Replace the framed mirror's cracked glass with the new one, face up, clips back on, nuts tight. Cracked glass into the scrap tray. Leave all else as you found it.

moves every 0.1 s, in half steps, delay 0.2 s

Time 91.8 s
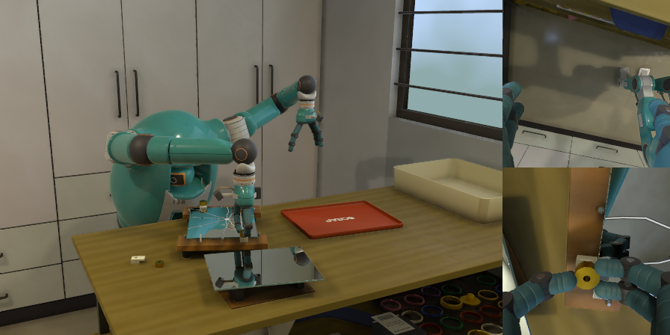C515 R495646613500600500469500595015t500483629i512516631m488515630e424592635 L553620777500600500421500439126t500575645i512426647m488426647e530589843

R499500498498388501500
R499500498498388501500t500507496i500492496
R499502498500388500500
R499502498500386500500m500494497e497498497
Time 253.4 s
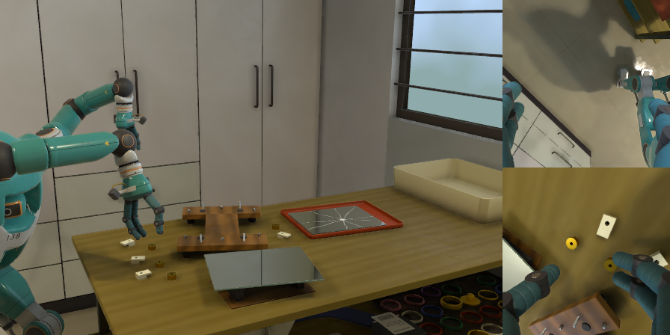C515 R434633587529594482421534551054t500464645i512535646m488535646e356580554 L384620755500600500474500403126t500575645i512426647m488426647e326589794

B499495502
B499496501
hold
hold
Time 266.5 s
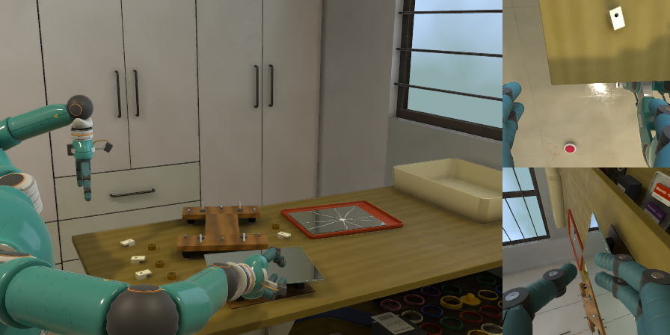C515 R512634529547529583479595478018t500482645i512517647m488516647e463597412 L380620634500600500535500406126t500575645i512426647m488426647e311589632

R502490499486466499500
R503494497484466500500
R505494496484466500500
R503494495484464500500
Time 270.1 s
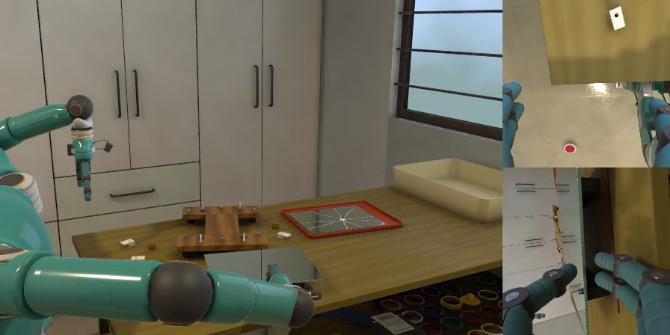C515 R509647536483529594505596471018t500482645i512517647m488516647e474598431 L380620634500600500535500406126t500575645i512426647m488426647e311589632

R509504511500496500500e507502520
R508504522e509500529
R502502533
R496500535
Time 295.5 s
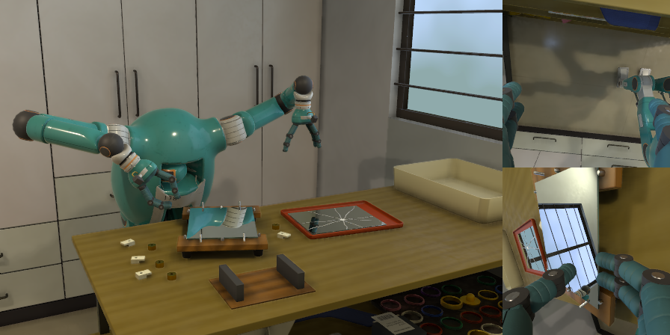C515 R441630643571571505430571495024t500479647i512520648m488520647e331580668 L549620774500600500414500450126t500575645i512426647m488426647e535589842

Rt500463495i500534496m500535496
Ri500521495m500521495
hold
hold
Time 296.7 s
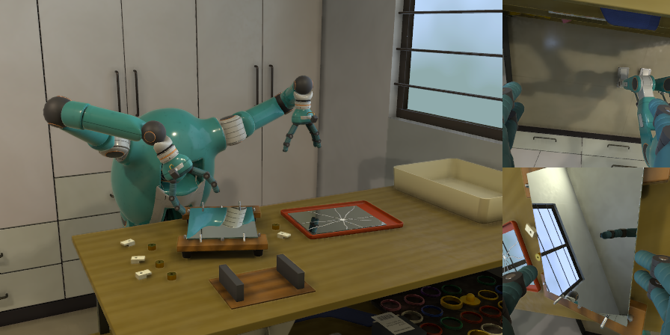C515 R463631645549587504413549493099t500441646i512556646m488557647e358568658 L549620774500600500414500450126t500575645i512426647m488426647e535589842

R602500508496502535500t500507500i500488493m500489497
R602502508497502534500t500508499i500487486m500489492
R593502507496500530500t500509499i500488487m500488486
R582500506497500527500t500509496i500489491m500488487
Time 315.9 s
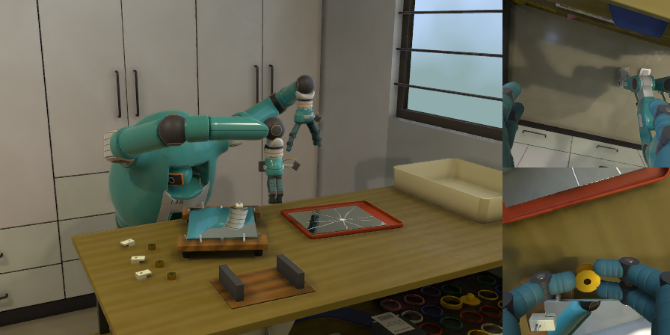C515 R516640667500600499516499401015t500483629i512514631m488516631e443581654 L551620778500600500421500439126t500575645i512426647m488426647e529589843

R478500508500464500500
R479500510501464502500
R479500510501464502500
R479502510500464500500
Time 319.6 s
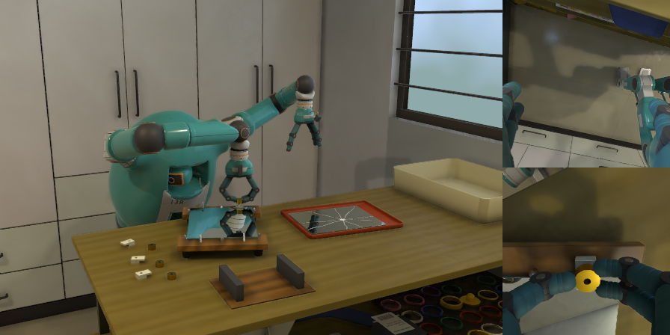C515 R490646682500600500599500511015t500483629i512514631m488516631e427585641 L551620778500600500421500439126t500575645i512426647m488426647e529589843

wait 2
R500502500
R500506500498508501500
R500506500498546501500
R500504500501586502500e500482506
R500504500501606502500
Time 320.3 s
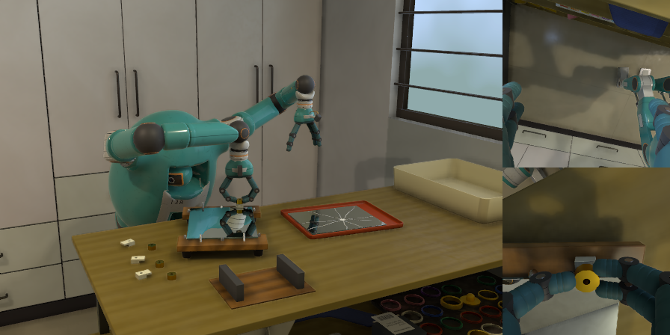C515 R490646682500600500600500508015t500482629i512514630m488515630e427585641 L551620778500600500421500439126t500575645i512426647m488426647e529589843

R499504498500612500500
R499504498500614500500
R500504500500614500500e497480505
R498504501500612500500
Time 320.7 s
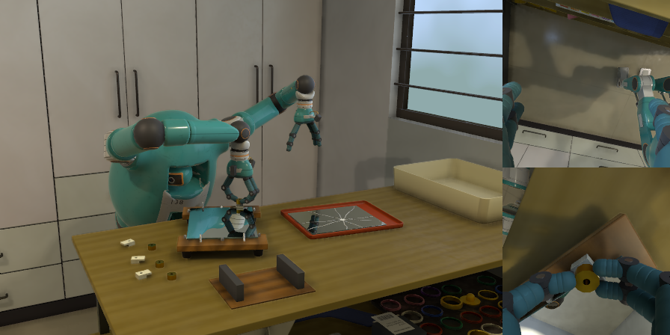C515 R490646682500600500581500442015t500482629i512514630m488516630e427581642 L551620778500600500421500439126t500575645i512426647m488426647e529589844

R498504501502612499500e497476508
R498504501503612500500i500493497m500492496
R498504501503612500500
R498504501503612500500e499476511
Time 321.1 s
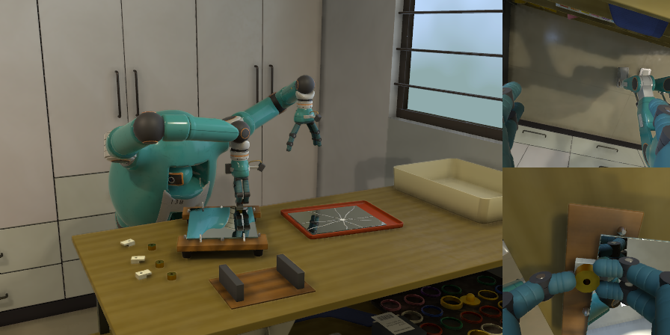C515 R490646682500600499512499401015t500482629i512514630m488516630e427577644 L551620778500600500421500439126t500575645i512426647m488426647e529589844

R498504501502612499500
R500504503500612500500
R500504503502614499500
R500502503502612499500t500508496e499474514
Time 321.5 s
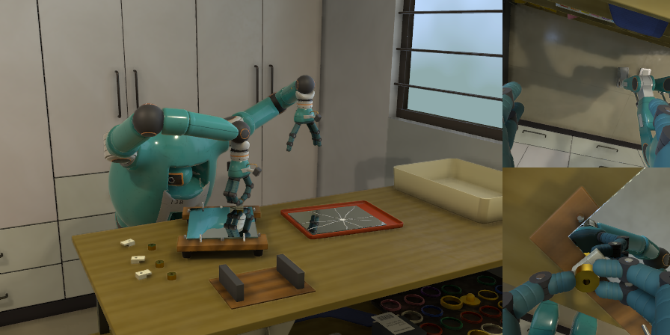C515 R490646682500600500435500424015t500482629i512514630m488516630e426572646 L551620778500600500421500439126t500575645i512426647m488426647e529589844

R501502502502612499500
R501502502502610499500e500472518
R503502503502612499500
R503502503502612499500
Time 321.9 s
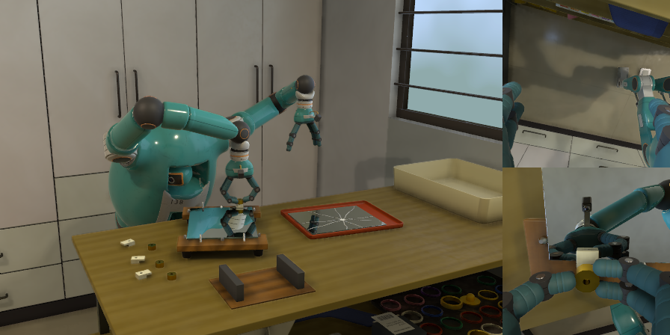C515 R490646682500600500400499496015t500482629i512514630m488516630e426567649 L551620778500600500421500439126t500575645i512426647m488426647e529589844

R504502502500610497500e501470523
R504502502500612497500e502478517
R503502500502614499500
R503502500502614499500e501498502
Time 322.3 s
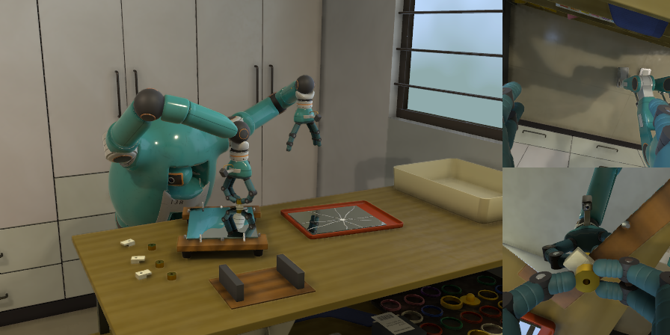C515 R489647682499600500429500571016t500482629i512514630m488516630e426561653 L551620778500600500421500439126t500575645i512426647m488426647e529589843

R504502499500612497500e502502499
R504502499500612497500e500504497
R504502499500604497500t500506497i500494497m500494497
R504502499500566500500t500502499i500498499m500498499
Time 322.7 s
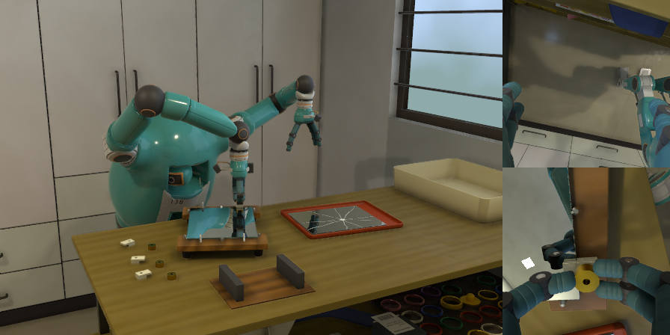C515 R489647682500600500504500600015t500482629i512514630m488515630e426560654 L551620778500600500421500439126t500575645i512426647m488426647e529589844

R504502499500526500500t500499500i500501500m500501500
Rt500498500i500502500m500502500
Rt500497500i500504500m500504500
Rt500496500i500505500m500505500
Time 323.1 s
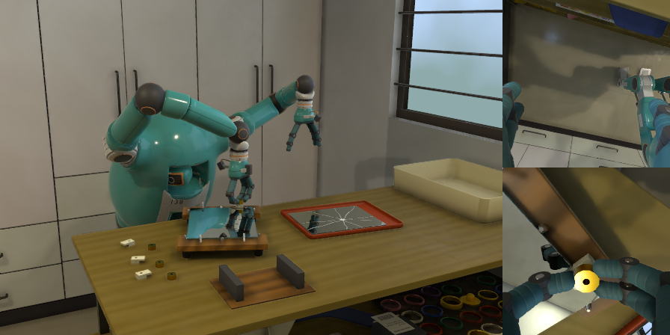C515 R489647682500600500552500585016t500481629i512514630m488515630e426558656 L551620778500600500421500439126t500575645i512426647m488426647e529589844

R502500499t500495500i500508501m500505500
Rt500498500i500505500
Ri500503500
Ri500501500
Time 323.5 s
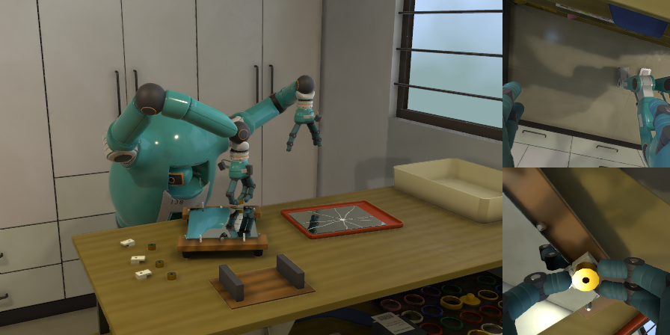C515 R490647682500600500552500585025t500477629i512519630m488520630e427558656 L551620778500600500421500439126t500575645i512426647m488426647e529589844

hold
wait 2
R500500500500454500500
R500500500498408501500
R500502500498390501500
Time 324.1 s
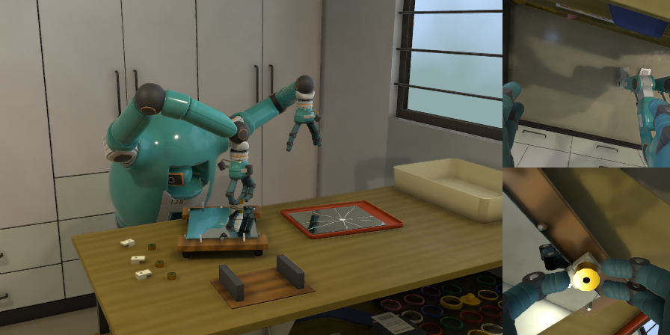C515 R490647682500600500549500587029t500477629i512522630m488522630e427558656 L551620778500600500421500439126t500575645i512426647m488426647e529589844

R500500500498388501500
R498500501498388501500
R498500501498388501500e498524483
R498502501500390500500
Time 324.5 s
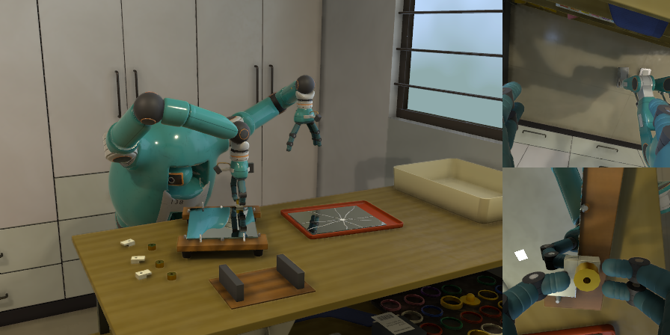C515 R490647682500600500470500595029t500477629i512522630m488522630e426565651 L551620778500600500421500439126t500575645i512426647m488426647e529589844

R500500500500388500500
R500500500498388501500e501522489
R500500500498388501500
R500500503498388501500
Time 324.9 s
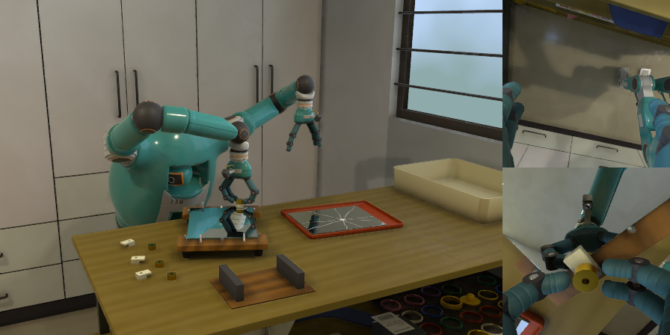C515 R490647682500600500410500543029t500477629i512522630m488522630e426570647 L551620778500600500421500439126t500575645i512426647m488426647e529589844

R498500501500388500500
R500500500500388500500e499520490
R500502500500388500500
R500500503498388501500
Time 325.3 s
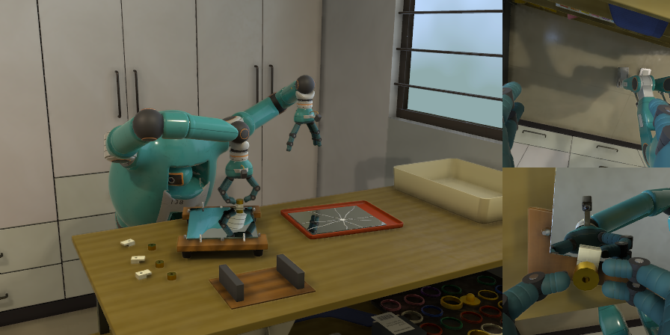C515 R490647682500600500407500462029t500477629i512522630m488522630e426576644 L551620778500600500421500439126t500575645i512426647m488426647e529589844

R498500501498388501500
R500500500500388500500e500516494
R500500500500388500500
R500500500498388501500
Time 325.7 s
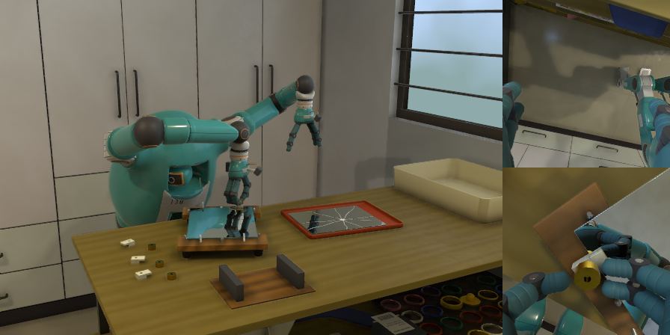C515 R490646682500600500465500406029t500477629i512522630m488522630e427580643 L551620778500600500421500439126t500575645i512426647m488426647e529589844

R498500501498388501500
R498500501500388500500e502516496
R500500500500388500500
R500500500500388500500
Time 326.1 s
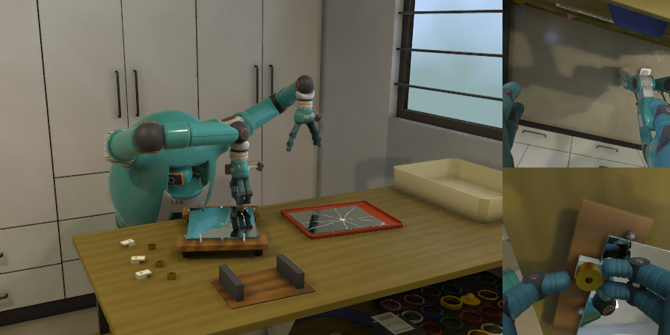C515 R489646682500600500546500411029t500477629i512522630m488522630e427584641 L551620778500600500421500439126t500575645i512426647m488426647e529589844

R500500500500386500500t500504500i500496500m500496500e503516497
R500500500498388501500t500505500
R498500501498396501500i500496500m500496500
R500500503500436500500t500503500i500496500m500496500
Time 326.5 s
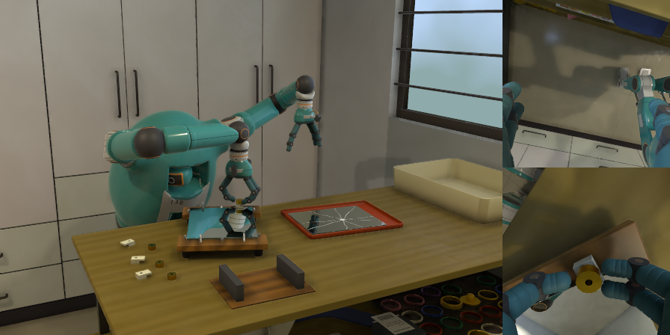C515 R490646682500600500597500474025t500478629i512521630m488520630e427588640 L551620778500600500421500439126t500575645i512426647m488426647e529589843

R500500500500476500500t500502500i500496500m500500501
Rt500503500i500496500m500501500
Rt500501499i500499500m500497499
R500500500500508500500t500506495i500495497m500492496
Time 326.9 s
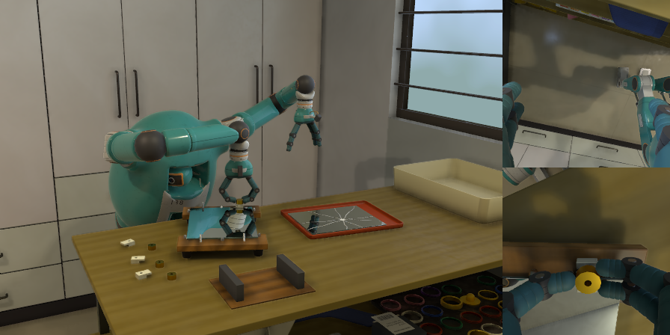C515 R489646682500600500599500514018t500482629i512516630m488518631e428590640 L551620778500600500421500439126t500575645i512426647m488426647e529589843

R500500500500546500500t500506496e500488503
R500500500500588500500i500495498m500492497
R500500500500608500500t500507497m500491496
R499500498502612499500t500508496i500494498m500490496e498482504
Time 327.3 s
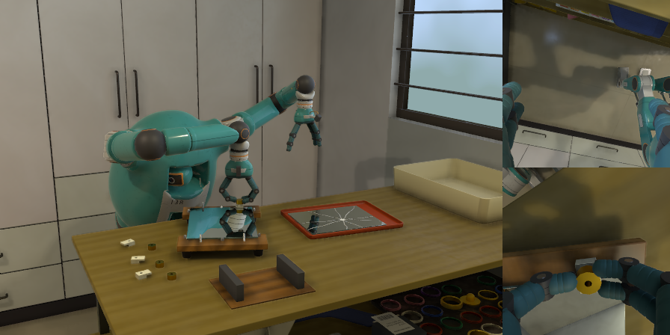C515 R490646683500600500600500491015t500483628i512514629m488518630e428589640 L551620778500600500421500439126t500575645i512426647m488426647e529589843

R497500500502612499500t500509495i500494497m500489495
R496500498500614500500i500493497m500488495
R496500498500614500500t500510495i500492496m500487494e495480504
R496500498500612500500
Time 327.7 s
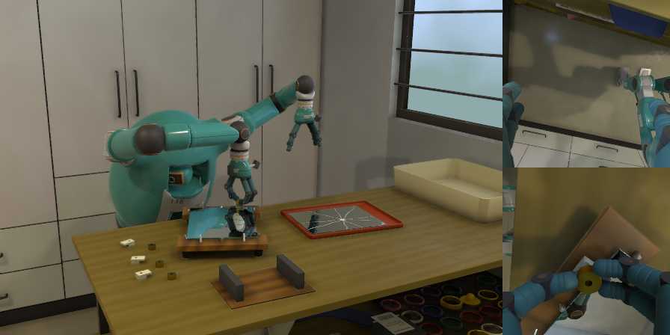C515 R490646683500600500561500421015t500484628i512514630m488518631e427586641 L551620778500600500421500439126t500575645i512426647m488426647e529588844

R494500500503612500500t500509495m500488494
R494500500503614500500i500493496e494478505
R496500501500612500500t500508496m500489495
R496500501500612500500i500494497
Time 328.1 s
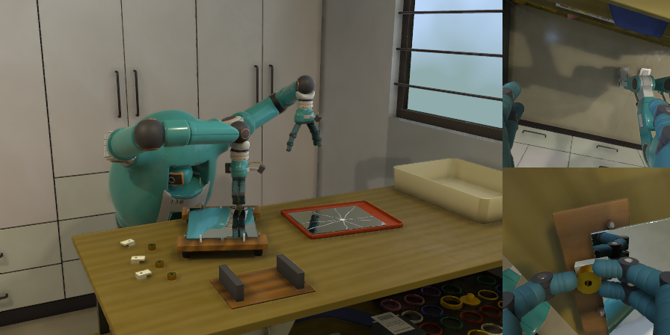C515 R490646682500600500483500402015t500484629i512514630m488518631e427582642 L552620778500600500421500439126t500575645i512426647m488426647e529589844

R494500502502612499500
R495500504502614499500t500507496e497476508
R497500505502614499500
R497500505502612499500i500495497m500490495e502472514
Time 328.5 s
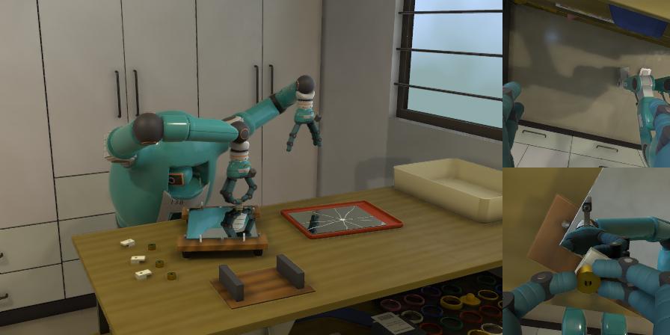C515 R490646682500600500416500446015t500483629i512513630m488517631e426578643 L551620778500600500421500439126t500575645i512426647m488426647e529589843

R498500507502612499500
R500500506502612499500
R501500507502612499500e503474516
R502500506502612499500
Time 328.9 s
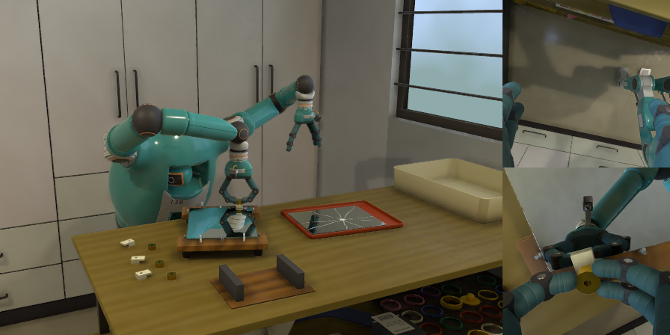C515 R489647682500600500404500526015t500483629i512513630m488517630e426572646 L551620778500600500421500439126t500575645i512426647m488426647e529589843

R504498507502612499500
R505498506502612499500e503470521
R505498506502612499500e507468526
R507498505502612499500e505470525
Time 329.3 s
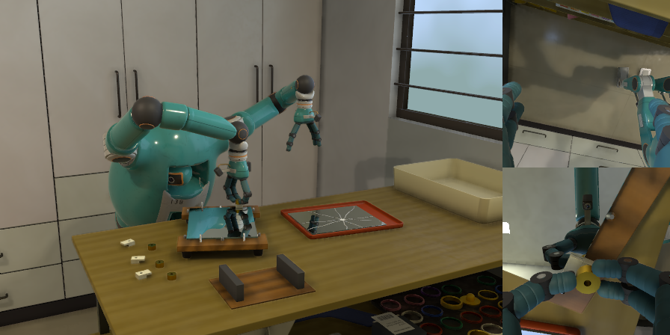C515 R489647682500600500454500589015t500483629i512513629m488517630e425567648 L551620778500600500421500439126t500575645i512426647m488426647e529589844

R505498503500614497500
R507498502500606497500t500506497i500496498m500493497
R506498500502568499500t500502499i500499499m500497499
Rt500499500i500501500m500501500
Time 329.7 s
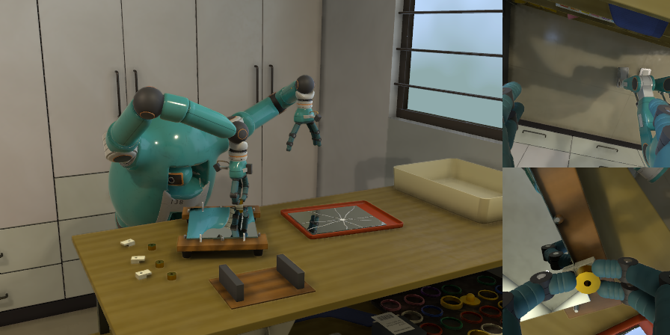C515 R489647683500600500534500594015t500483629i512513629m488517630e426561653 L551620778500600500421500439126t500575645i512426647m488426647e529589844

R504498499500504500500t500498500i500502500m500502500
R504498499t500497500i500504500m500504500
Rt500496500i500505500m500505500
Rt500495500i500508501
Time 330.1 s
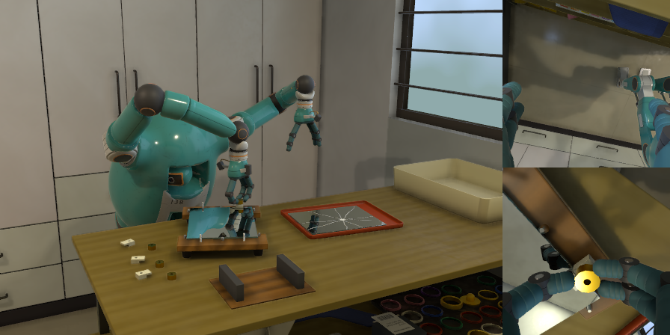C515 R489647683500600500552500585018t500481629i512515630m488518631e426559655 L551620778500600500421500439126t500575645i512426647m488426647e529589844

Rm500502500
Rt500498500i500504501
hold
hold
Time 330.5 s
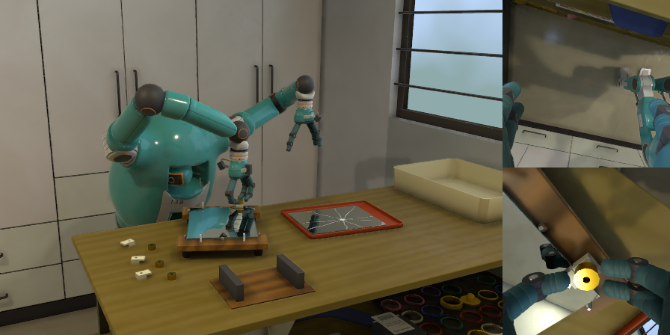C515 R489647683500600500552500585029t500476629i512522630m488522631e426559655 L551620778500600500421500439126t500575645i512426647m488426647e529589844

hold
R500500500500454500500
R500500500500408500500
R498500501498390501500
R498500501498388501500e500526482
R500500500498388501500
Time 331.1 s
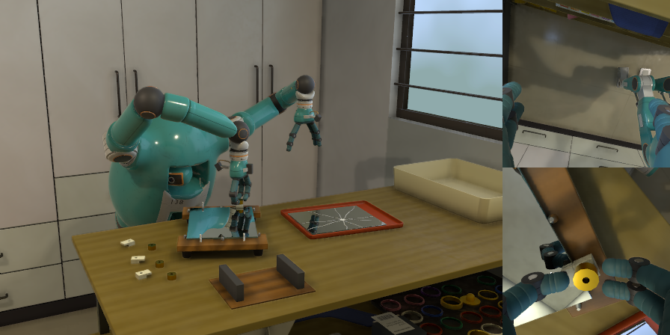C515 R489647683500600500522500598030t500476629i512522631m488522631e426562652 L551620778500600500421500439126t500575645i512426647m488426647e529589844

R500500500500388500500
R500500500500388500500e501524486
R500502500500388500500
R501500502498388501500
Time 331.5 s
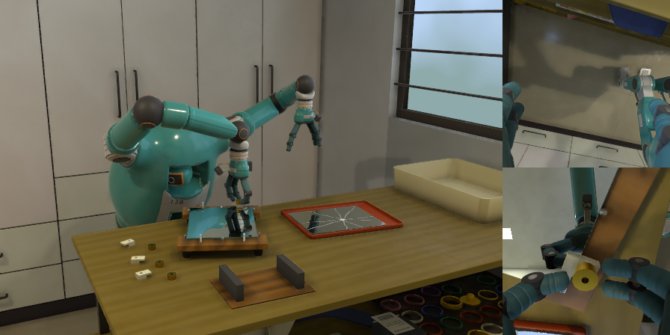C515 R489646683500600500443500582030t500476629i512522631m488522631e426568648 L551620778500600500421500439126t500575645i512426647m488426647e529589844

R500500500497388500500
R498500501500388500500e499520490
R498502501500388500500
R501500502500390500500
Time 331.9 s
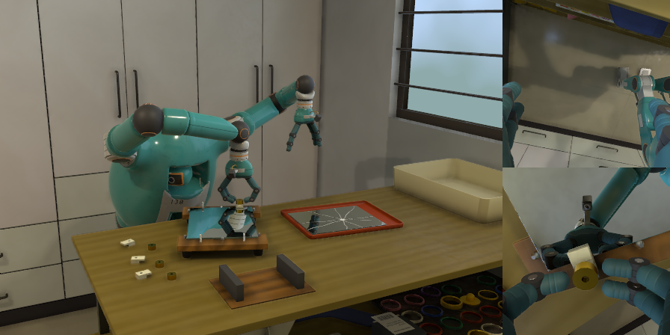C515 R490646683500600500401500513030t500476629i512522631m488522631e426573645 L551620778500600500421500439126t500575645i512426647m488426647e529589844

R500500500498386501500
R500500500498388501500e502518493
R500500500500390500500
R498500501500388500500
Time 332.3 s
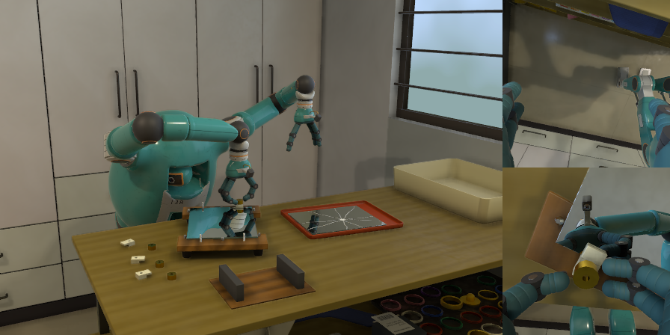C515 R489646683500600500424500435030t500476629i512522631m488522631e426578643 L551620778500600500421500439126t500575645i512426647m488426647e529589844

R498502501500388500500
R500502500498388501500e503512497
R500500500498388501500
R500498500500388500500
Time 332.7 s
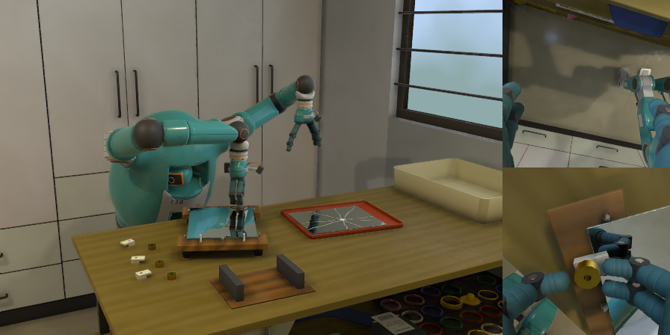C515 R489646683500600500496500400030t500476629i512522631m488522631e427583642 L551620778500600500421500439126t500575645i512426647m488426647e529589844

R500500500500388500500
R500502500500388500500
R500500503500388500500t500506500i500496500m500496500e504514499
R498500501500388500500i500495500m500495500
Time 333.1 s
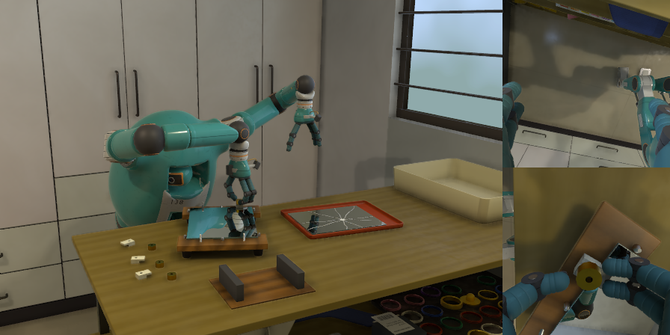C515 R489646683500600500571500429030t500476629i512522631m488522631e427586641 L551620778500600500421500439126t500575645i512426647m488426647e529589844

R500500500498394501500t500506500i500495500m500495500
R500500500500434500500i500495500m500495500
R500500500500474500500i500495500m500501500
Rt500500499i500498499m500497499
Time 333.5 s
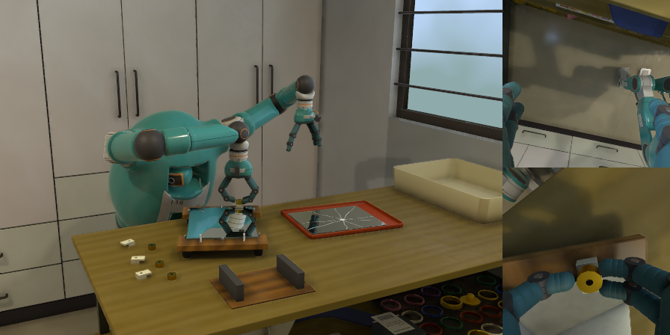C515 R489646683500600500600500502020t500481629i512518631m488519631e428590640 L551620778500600500421500439126t500575645i512426647m488426647e529589843

Rt500507495i500494496m500492495
R500500500500508500500t500509494i500493495m500489494
R500500500500548500500t500508495m500490495e500488503
R500498500500588500500t500509496i500493497m500489495
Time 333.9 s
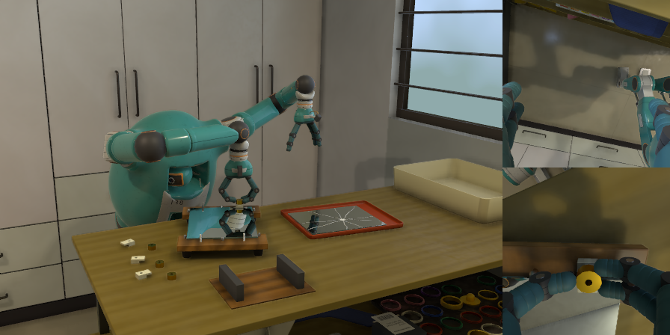C515 R489646683500600500599500514016t500483628i512515630m488518631e428591640 L551620778500600500421500439126t500575645i512426647m488426647e529589843

R500498500500608500500t500508496
R497500500500614500500t500509496i500492497m500488495e494478502
R497500500502612499500t500510495i500491496m500487494
R496500498500612500500
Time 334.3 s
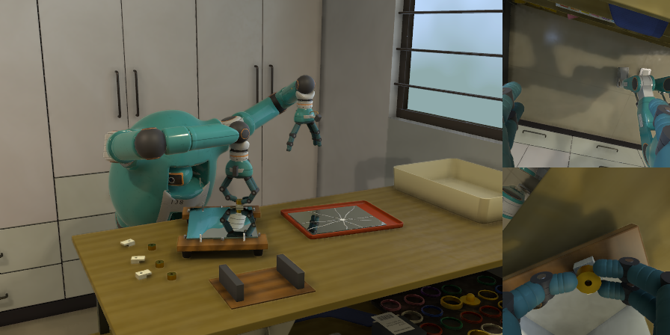C515 R490646683500600500592500461015t500484628i512514630m488518631e428588641 L551620778500600500421500439126t500575645i512426647m488426647e529589844

R496500498500612500500
R496500498501614502500t500509495i500492496m500488494e497480505
R494500500503612500500t500508495
R494500500502612499500t500508496i500493497m500489495
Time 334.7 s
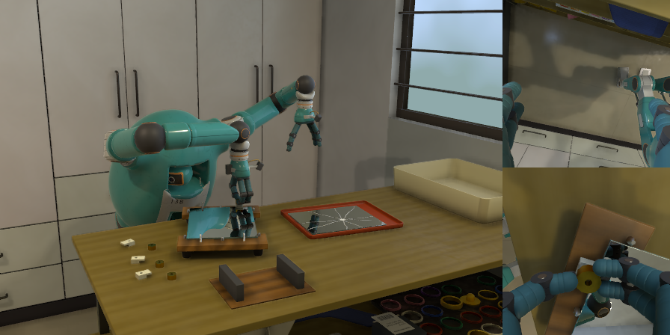C515 R490646683500600499533499406015t500484628i512514630m488518631e427584642 L551620778500600500421500439126t500575645i512426647m488426647e529588844

R494500500500612500500e494476505
R496500501501610502500t500507496i500494497
R497500503502612499500m500490495
R497500503502614499500e497476508
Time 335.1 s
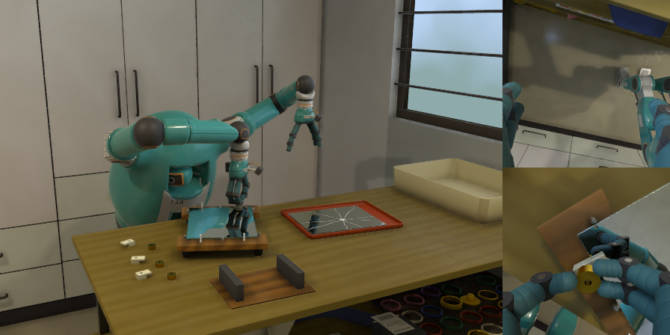C515 R490646682500600500453500412015t500483629i512514630m488517631e427580643 L551620778500600500421500439126t500575645i512426647m488426647e529589843

R495500504502614499500i500495497
R497500505502612499500
R500500506502612499500e499476511
R500500506502612499500
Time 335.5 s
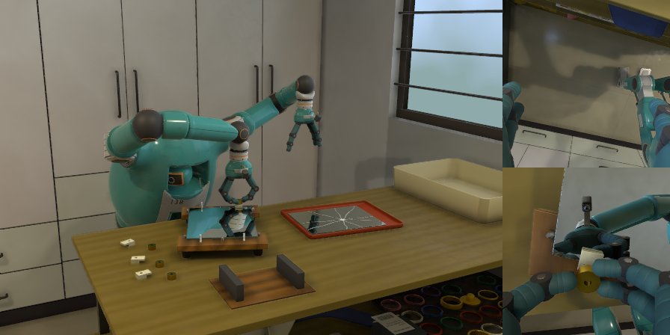C515 R489647682500600500403500475015t500483629i512514630m488517631e426575644 L551620778500600500421500439126t500575645i512426647m488426647e529589844

R501498507502612499500
R502498506502612499500e502472517
R504498507502610499500
R505498506502612499500
